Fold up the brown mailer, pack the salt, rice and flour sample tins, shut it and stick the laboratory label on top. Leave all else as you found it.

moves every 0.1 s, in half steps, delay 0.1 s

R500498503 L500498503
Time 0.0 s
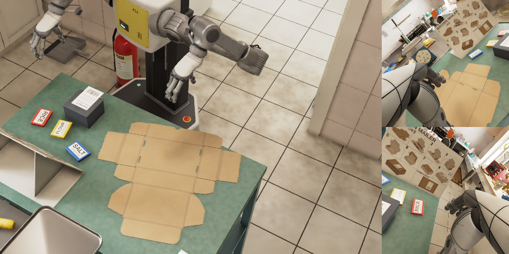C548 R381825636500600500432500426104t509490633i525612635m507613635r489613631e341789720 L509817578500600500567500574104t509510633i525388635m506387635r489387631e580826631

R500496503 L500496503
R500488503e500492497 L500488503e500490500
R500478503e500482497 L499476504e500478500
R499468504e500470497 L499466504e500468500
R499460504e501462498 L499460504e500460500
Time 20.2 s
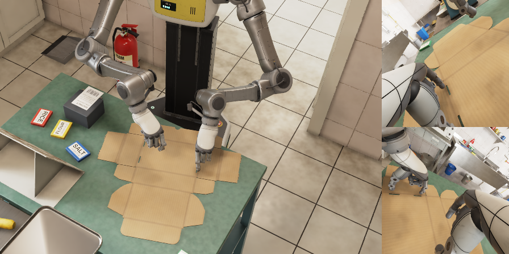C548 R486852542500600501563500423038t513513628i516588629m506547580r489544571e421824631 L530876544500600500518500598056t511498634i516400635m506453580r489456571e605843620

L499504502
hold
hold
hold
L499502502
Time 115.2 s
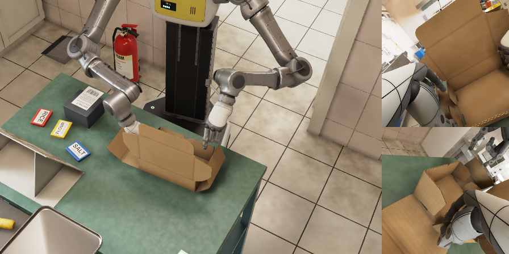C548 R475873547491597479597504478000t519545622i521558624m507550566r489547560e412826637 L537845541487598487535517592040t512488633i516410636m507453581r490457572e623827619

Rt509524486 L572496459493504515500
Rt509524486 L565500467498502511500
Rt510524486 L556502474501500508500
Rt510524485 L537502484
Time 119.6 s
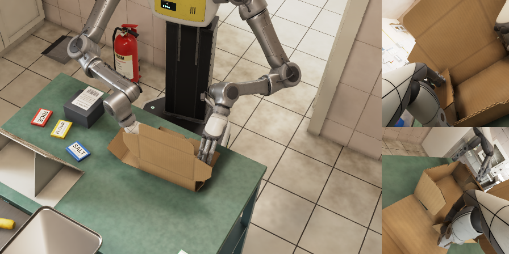C548 R475873547491597479597504478000t519545622i519559624m507550566r489547560e413826637 L534862541491596474531528591104t509510633i525387635m507387636r489387631e615843629

Rt509524486
Rt509524486
Rt509524486 Lt501495501i500504501m500503500r500503500
Rt509524486 L498504499t501492501i499507501m500506500r500507500
Rt509524486 L500506497t502490501i499510501m500509500r500509500
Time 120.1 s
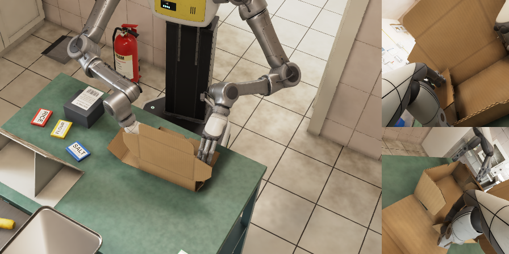C548 R475873547491597479597504478000t519545622i519559624m507550566r489547560e413826637 L534862541491596473531528591103t509507634i526388635m507388635r489389631e615843629

Rt509524486 L500506497t501496500i499513501m500511500r500506500
Rt509523486 L498506499i500508501m500511500r500506500
Rt509523486 L497506497t500501500i500508501m500506500r500505500
Rt509524486 L498506496i500508500m500506500
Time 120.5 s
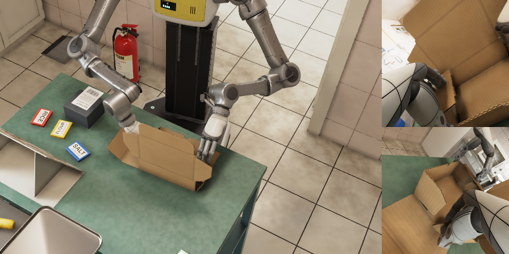C548 R475873547491597479597504478000t519545622i519559624m507550566r489547560e413826637 L534862540491596472531529590094t510504633i525393635m507394635r489398631e615843628

Rt509524486 L498506496i499507501m500506501
Rt509524486 L498508496t500496501i499504501m500501501r500501500
Rt509523486 L498510496t501482502i499510502m500504501r500502500
Rt509523486 L497508495t501469501i499516501m500508500r500500501
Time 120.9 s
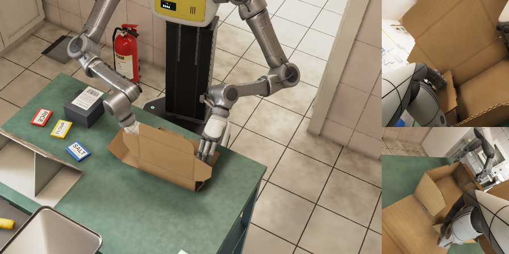C548 R475873547491597479597504478000t519545622i519559624m507550566r489547560e413826637 L533862539491596473531529590090t510504634i525398635m507397635r489401631e614843628

Rt509523486 Lt502464499i499519501m500510500r500501500
Rt509523486 L498502499t500474498
Rt509524486 L499502502t500483496i500512498m499511499r500505500
Rt509523486 L499504502t500489496i500514497m499514499r500507500
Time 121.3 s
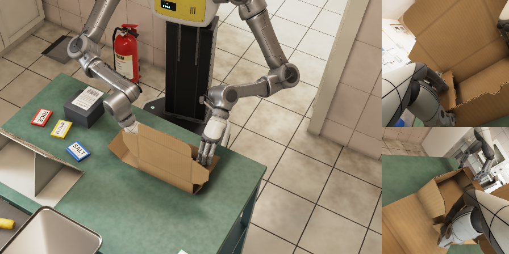C548 R475873547491597479597504478000t519545622i519559624m507550566r489547560e413826637 L533863538491596473531528591054t514478635i524411637m507405635r489402631e614843627

Rt509523486 Lt500494498i500511498m500512500r500510500
Rt509523486 Lt499498499i500505499r500510500
Rt509523486 Lt499500500i500501500m500506500r500511500
Rt509523486 Lt499502500i500499501r500508500
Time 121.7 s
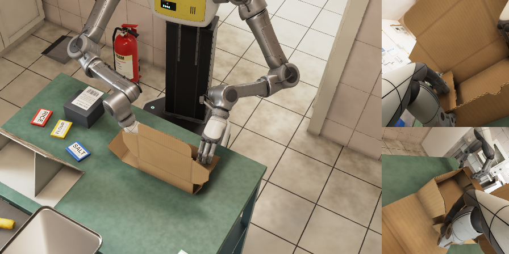C548 R475873547491597479597504478000t519545622i519559624m507550566r489547560e413826637 L533862538491596472531529590047t514479634i524420634m507411635r489414631e614843627

Rt509523486 L499508502m500506500r500506500
Rt509523486 L499514502r500504500
Rt509523486 L500520503t498510501i501488501m500497501r500494501
Rt509523486 L500524506503498500500t500501500i501498500m500505500r500502500
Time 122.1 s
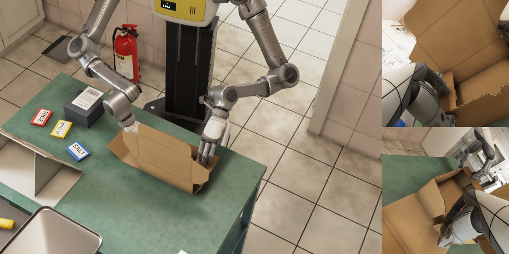C548 R475873547491597479597504478000t519545622i519559624m507550566r489547560e413826637 L533862538491596472531530590048t513481634i524421635m506412635r489421631e614844627

Rt509523486 L501526508506496500500t498510500i501487501m500494501r500486500
Rt509523486 L500524513506494500500t500500499i500498500m500503501r500492500
R500500500500500500500t509523486 L498500499500500500500t499504500i500494500m500500501r500489500
Rt509523486 Lt499505499i500494499m500500501r500491500
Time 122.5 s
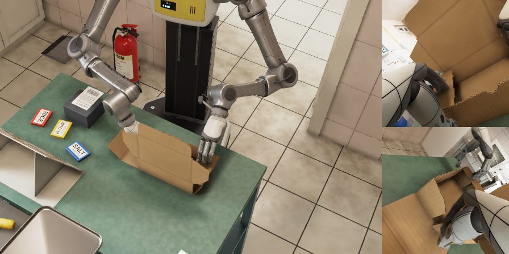C548 R475873547491597479597504478000t519545622i519559624m507550566r489547560e413826637 L533863540492595470529531591064t512488634i525411636m506405635r489410631e613845629

Rt509523486 Lt499509500i500490500m501494501r500491500
Rt509523486 Lm501491500
Rt509523486 Lm501492500
Rt509523486 Lm500495500
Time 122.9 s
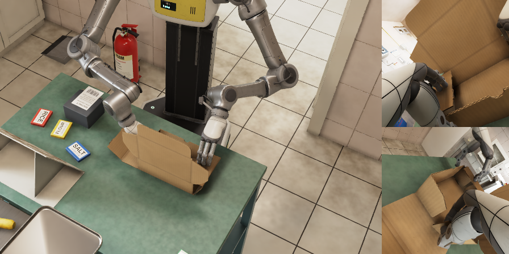C548 R475873546491597479597504478000t519545622i519559624m507549566r489547560e413826637 L533863538491595470530531590079t511496634i525401636m507401635r489401631e613845629

Rt509523486
Rt509523486
Rt509523486 L500498503m500501500
Rt509523486 L501504517503494500500i500501499m500503500
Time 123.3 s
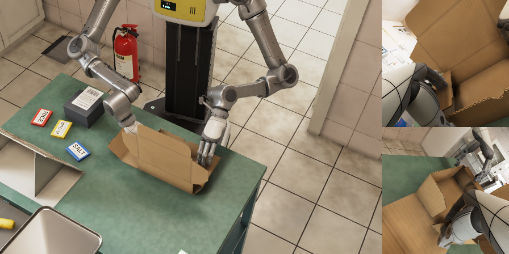C548 R475873546491597479597504478000t519545622i519559624m507549566r489547560e413826637 L533863538491595470530531590081t511497634i525401636m507398636r489401631e613845629

Rt509523486 L504514535508486499500
Rt509523486 L503518542508482499500m500504500
Rt509523486 L503518537506484500500i499501500m499508500
Rt509523486 L502518528504488498500m499511500
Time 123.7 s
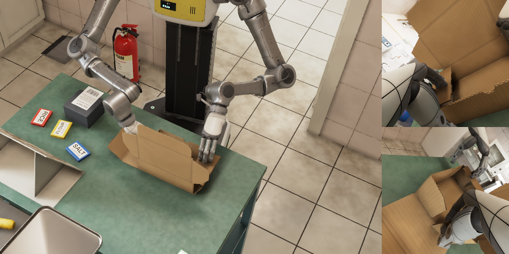C548 R475873547491597479597504478000t519546622i519559624m507549566r489547560e413826637 L534864544493596472522529593084t511497634i525401635m507392635r489401631e612848632

Rt509523487 L502522523504490498500m499514501
Rt509523486 L500524518507492498500i500502501m499516501
Rt509523486 L500524516508494499500m499518501
Rt509523486 L501524511508496499500i500505501m499522500r500503500
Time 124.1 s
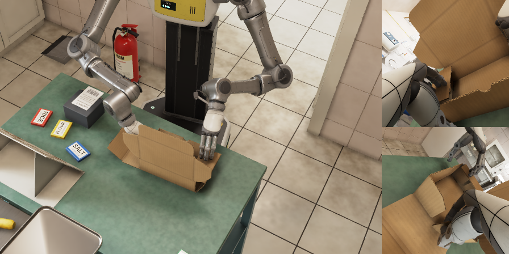C548 R475873547491597479598504478000t519546622i519559624m507549566r489547560e413826637 L534865547495595470516530594088t511497634i525397635m507389634r489398631e609851635

Rt509523486 L503526508i500506501m499525500r500504500
Rt509523486 L503526505i500507501m499527500
Rt509523486 Li500508501m499529499r500504501
Rt509523486 Li500508501m499531499r500504501
Rt509523486 Li500509501m499532499r500504501
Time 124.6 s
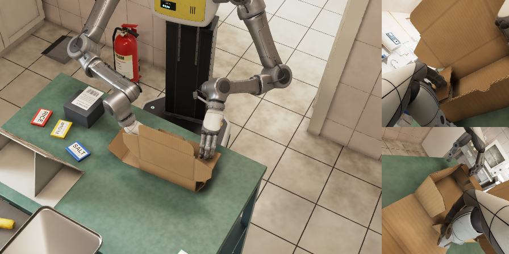C548 R475873547491597478598504478000t519546622i519559624m507549566r489547560e413826637 L534865548495595468516532593086t511497634i525398635m507392634r489399631e609852636

R500500500500500500500t509523486 Li500509501m499533498r500504500
Rt509523486 Lm499533498r500504500
Rt509523486 Li500508501m499534497
Rt509523486 Lm499534497
Rt509523486 Lm499534497r499501500
Rt509523486 Lr500499500
Rt509523486 Lr500497500
Rt509523486 Li499505500
Rt509523486 Li499504500
Rt505513493i501490495
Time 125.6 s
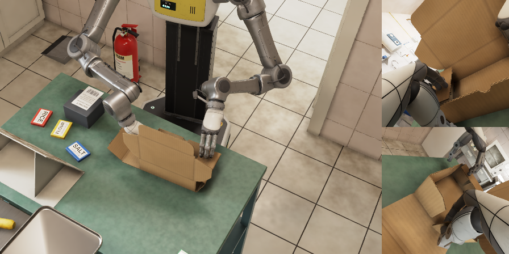C548 R475873547491597478598504478000t519545622i519559624m507549567r489547560e413826636 L534864548495594468516533593079t511497634i525404636m507399634r489401631e609852636

R502500501t500501500i500499500 L503532505i500502500
Rt500499500i500501500
Li500501499
R500500500t500500499i500501500m500501500
Rt500500499i500501500 Li500500499m499529498
Rt500496499i500505499m500500501 Li500499500
Rt498490499i499509499m500499503r500498505
Rt498490500m500498507 Li500498501
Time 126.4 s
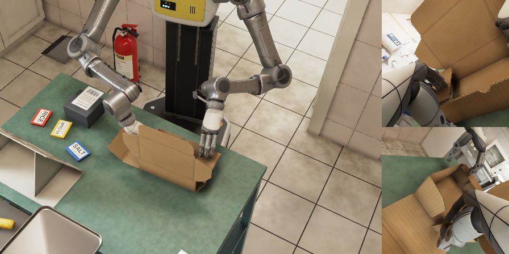C548 R475873547491597478598504478000t518541622i519563623m507549567r489547560e413826637 L534864548495594468516533593079t511497634i525404635m506400634r489401631e609852636

Rt499494501i499503501m500499510r500499506 Lm499528499
Rm500499514r500499506 Li500498500
Ri500499500m499500513r500499505
R500498497m499502511r500498504
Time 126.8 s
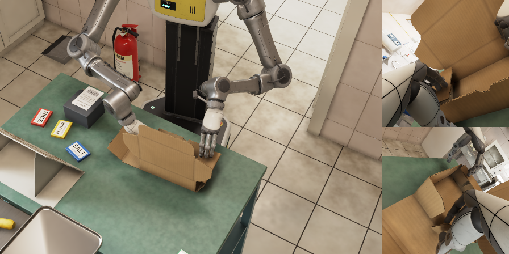C548 R475872547492597478598504478008t517533622i518569624m507546576r489545568e413826637 L534864548495594468516533593080t511497634i525401635m506399635r489401631e609852636

R497486495m499502511r500499502
R495466496503504500500m500502510 Lm500529498
R497440500504510498500
R502430510504516495500m500499500
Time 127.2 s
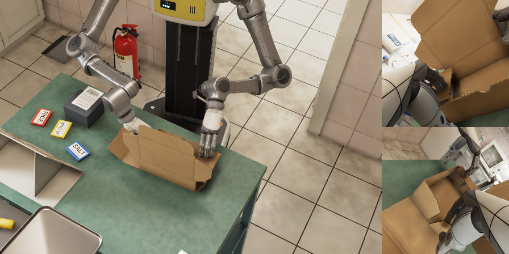C548 R474867547491597479597504476009t517533622i518569624m506548588r489543571e412825636 L534864547495594467516533593080t511497634i525401635m506400634r489401631e609852636

R503448518505526494500m500498496 L505532507m499527499
R505472522508532494500m500499495 L505530507
R505484522508536494500 L503530505m499527499
R506486521508536494500m500499497
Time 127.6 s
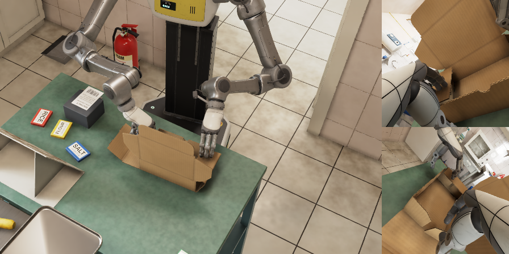C548 R475858551492598484591501459008t517533622i518568623m507547584r489543571e409824637 L534864548495594468516533593081t511497634i525401635m507399635r489401631e609852636

R505488522508536494500m500500498
R503488521507536492500m500500498
R503488524508536491500
R505488522508536491500m500501499
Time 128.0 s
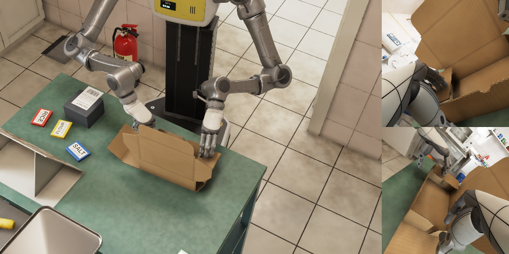C548 R476855555494599491577499437008t517533622i518568623m507547581r489543571e408829641 L534864548495595468516533593080t511497634i525401635m507400635r489401631e609852636

R505488522508536494500
R505488522508536494500
R505488522508534494500
R503490518507528495500 Lm499527499
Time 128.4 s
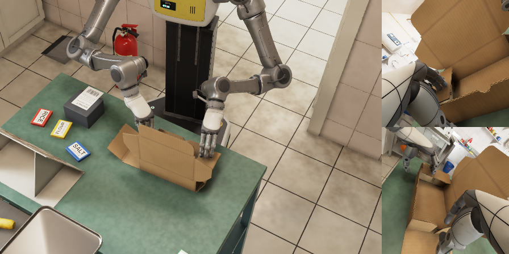C548 R476852561499600498558499419008t517533622i518568623m507547580r489543571e410833644 L534864548495595468516533593080t511497634i525401635m507400635r489401631e609852636

R502494510503516497500
hold
hold
hold
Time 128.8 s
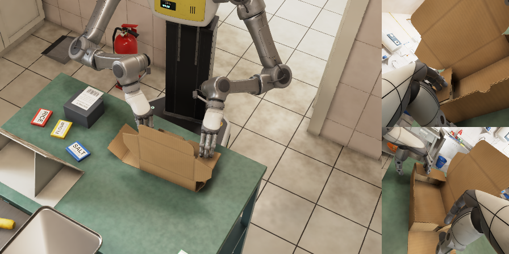C548 R477851562501600500550499413008t517533622i518568623m507547580r489543571e411836646 L534864548495595468516533593080t511497634i525401635m506399635r489401631e609852636

hold
hold
R502500501
hold
R502500501502500501500
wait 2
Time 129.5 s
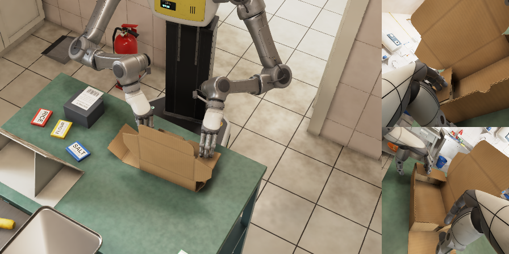C548 R477851563500600500550500413008t517533622i518568623m507547580r489543571e411836645 L534864548495595468516533593080t511497634i525401635m506400635r489401631e609852636

Rt500499501i500501502 Lm500528498
Rt498493506i498510508
Rt495479512i497525512
Rt493465510i498536508 Lm499528498
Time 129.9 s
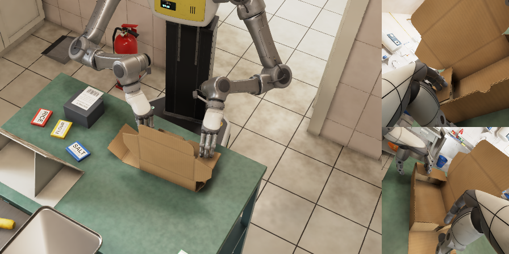C548 R477851563500600500550500413016t516529626i517575630m507547580r489543571e412836645 L534864548495595468516533593080t511497634i525401635m507400635r489401631e609852636

Rt494465504i500531502
hold
Ri501507499
hold
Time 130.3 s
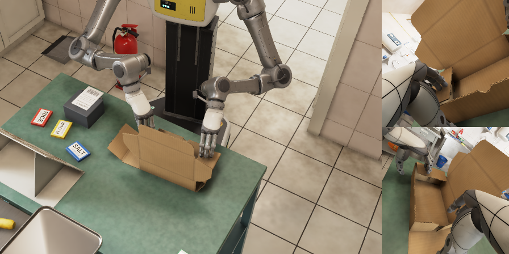C548 R477851563500600500550500413071t509492634i516611634m507547581r489543571e412836645 L534864548495595468516533593080t511497634i525401635m507400635r489401631e609852636

Rt500499500
Rt500499500
R493502502498506499500t501504501i500497501
R477504509500520497500t501508500i500494501
R462508517501534496500t502510500i500491501
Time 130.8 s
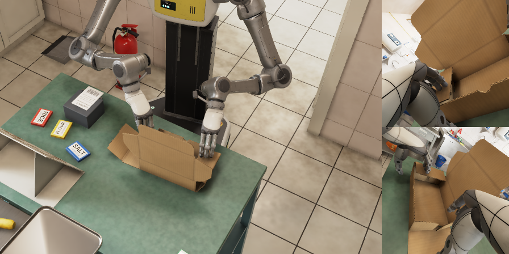C548 R476852563501600500547499412070t509493634i516611635m507547581r489543571e411836646 L534864548495594468516533593080t511497634i525401635m507400635r489401631e609852636

R456512520500540494500t502510500i500490500
R456512520500540494500t502510500i500490500
R455512519501540496500t502511500i500490500
R455512519501540496500t502511500i500490500
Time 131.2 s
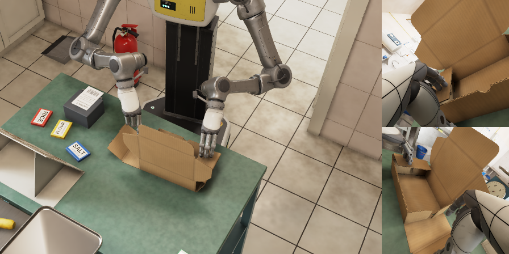C548 R467854567505600499521498402050t511506634i517597636m507547581r489543571e410842653 L534864548495595468516533593080t511497634i525401635m507400635r489401631e609852636

R457512519501538496500t502510500i500489500
R455512519501540496500t501504500i500495500
R455512519501540496500t501502500i500495500
R456512520501540496500
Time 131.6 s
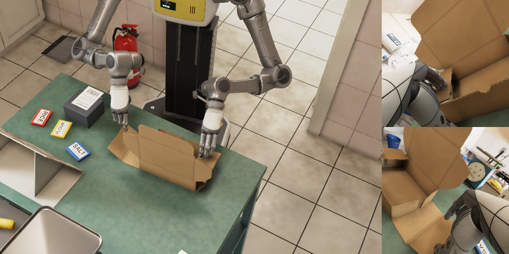C548 R458856571509600498493498400035t513516634i517587636m507547581r489543571e410847660 L534864548495595468516533593080t511497634i525401635m507400635r489401631e609852636

R457512519501540496500t500509499i500489499m500500498r500500498
R456522518501538496500t500499500i500499500m500499500r500500501
R457542516501534496500t500499500i500499500r500500501
R464558514501526498500i500505500m500500501r500500501
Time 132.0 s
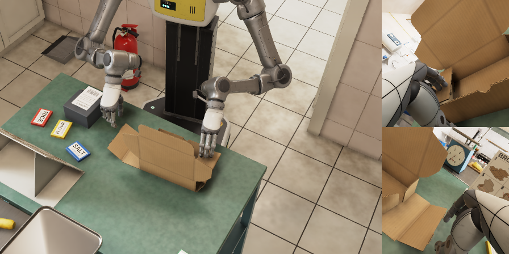C548 R448860575512599495467499406029t513519634i517581635m507547580r489543571e412852667 L534864548495595468516533593080t511497634i525401635m507400635r489401631e609852636

R477568509500514500500
R489568504
R497558500e499510526
R518540492e509506505
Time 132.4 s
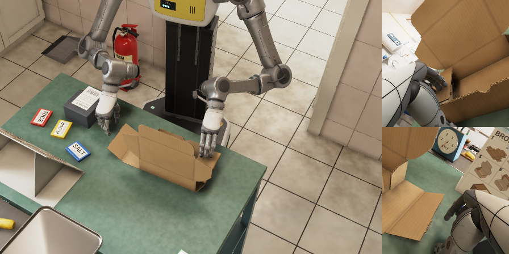C548 R444873576513599494458500409033t513517634i516584635m507547580r489543571e413857675 L534864548495595468516533593080t511497634i525401635m506400635r489401631e609852636

R554520477e534504476
R580504468e552504455
R580498468e552500455
R563496472498502496500e541500467
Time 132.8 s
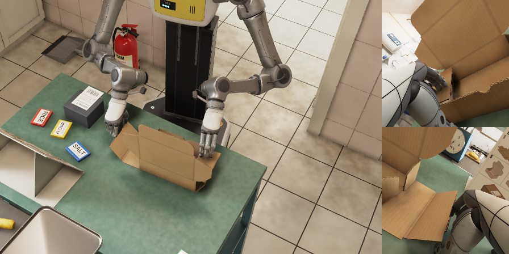C548 R455877572513599494458500409033t513517634i516585635m507547580r489543571e419858672 L534864548495595468516533593080t511497634i525401635m506400635r489401631e609852636

R544494480495500490500
R527484487492496485500
R516472493489486482500
R510464495486476483500i500499501
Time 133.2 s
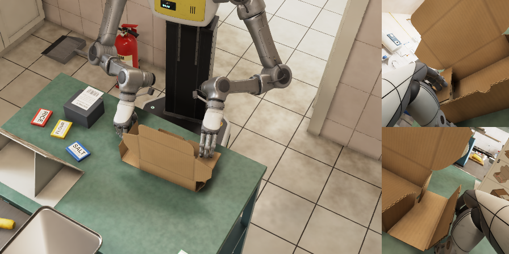C548 R463874568520597490459499409033t513517634i516585635m507547580r489543571e425858668 L534864548495595468516533593080t511497634i525401635m507400635r489401631e609852636

R508468497485470490500
R507472495485466495500
R510476495486464498500
R511476493486464498500
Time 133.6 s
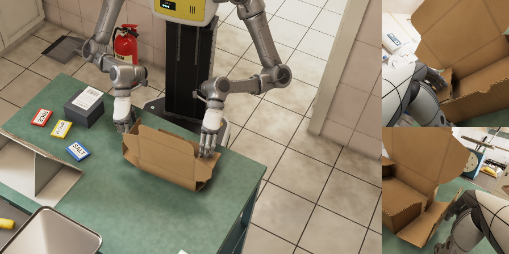C548 R465868567529595486479492402033t513517634i515585636m507547580r489543571e418857670 L534864548495595468516533593080t511497634i525401635m506400635r489401631e609852636

R513478490486464498500
R516476487487462500500i502498499
R517476486486462501500
R515478486486464501500
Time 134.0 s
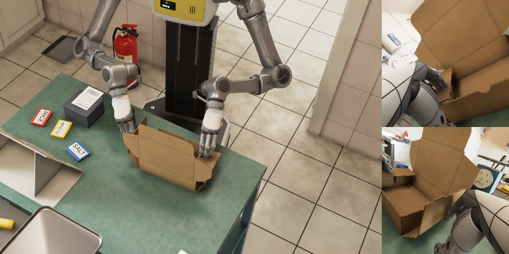C548 R467863565532594485505483402032t513517634i516583635m507547580r489543571e410853669 L534864548495595468516533593080t511497634i525401635m506400635r489401631e609852636

R512482489487470500500
R509484489487474500500i501502500
R508486491489474501500i500503501
R509488489489474501500
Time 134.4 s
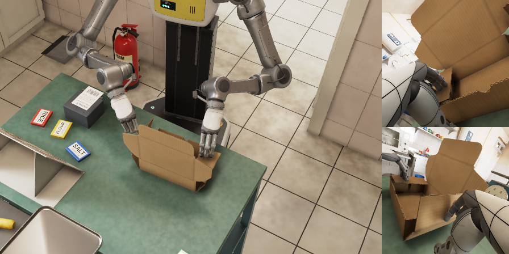C548 R470860562535592483526473407031t513517634i517582635m507547580r489543571e404848667 L534864548495595468516533593080t511497634i525401635m506400635r489401631e609852636

R508488488489474501500i500503501
R509488489489474501500i500503500
R510488488489476501500
R513490488489476501500
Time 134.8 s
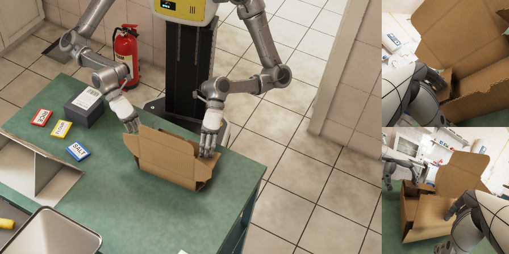C548 R471857560537591483543467416032t513517634i517584636m507547580r489543571e398841663 L534864548495595468516533593080t511497634i525401635m506400635r489401631e609852636

R512490486489474501500i499503500e478458473
R512490486489474501500e477456472
R512492486489474501500
R515494486487474502500
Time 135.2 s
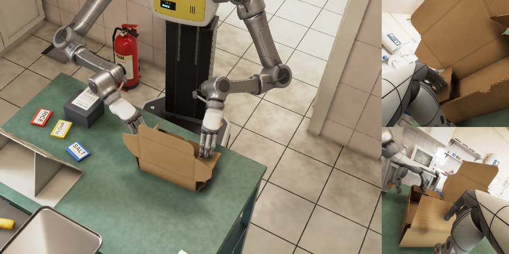C548 R474855558539590482557461428033t513517634i516585635m507547580r489543571e394834658 L534864548495595468516533593080t511497634i525401635m506400635r489401631e609852636

R518496482485470503500
R521500479483466504500
R522502477483466504500i500501500
R527506478485468503500
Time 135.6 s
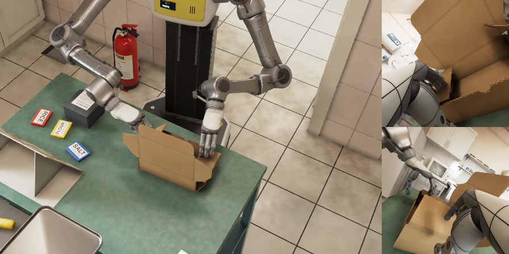C548 R477855554541589481572455447033t513517634i516585635m507547580r489543571e393826651 L534864548495595468516533593080t511497634i525401635m506400635r489401631e609852636

R531514479487474502500
R531524482492482503500
R530532486i500500501
R522536493500498500500
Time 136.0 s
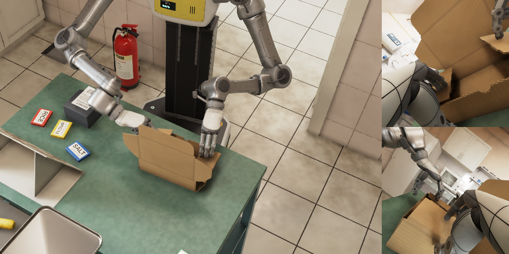C548 R483858550543588480580453463033t513517634i516585635m507547580r489543571e399824644 L534864548495595468516533593080t511497634i525401635m506400635r489401631e609852636

R510538498498500496500
R500534500497500495500
R497532500497502495500t500501501
R499528502i501499499
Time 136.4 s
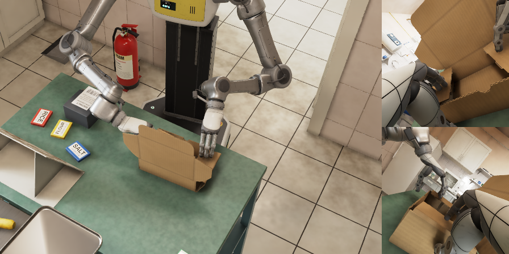C548 R484865549545587479579450464034t513516634i516586636m507547580r489543571e403828644 L534864548495595468516533593080t511497634i525401635m506400635r489401631e609852636

R503526500500500500500t500501500i501498499
R504524498503500508500
R508524497508500518500t500503500i500497500
R508520497512500520500t500508499i500493499m500499500r500500498
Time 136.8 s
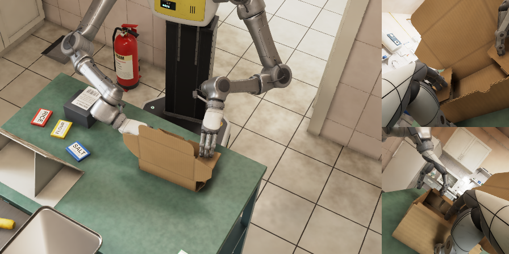C548 R485868549543588479580452464034t513516634i517585635m507549577r489543571e405830645 L534864548495595468516533593081t511497634i525401635m506399635r489401631e609852636

R507510498t500508499m500499499r500500497 L503534503
R506504500t500508499i500495500m500499499r500500497
Rt500507499m500499498r500500497
Rt500507499i500499500m500500497r500500497
